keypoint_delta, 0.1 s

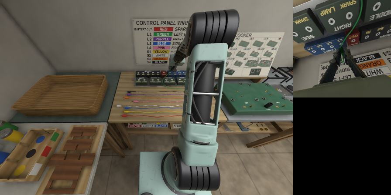R 212 477 733, 0 82 58, -100 0 0, 12. Base. Camera 565, 0 76 65, 100 0 0

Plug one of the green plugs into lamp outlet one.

R498510499490498502514498502
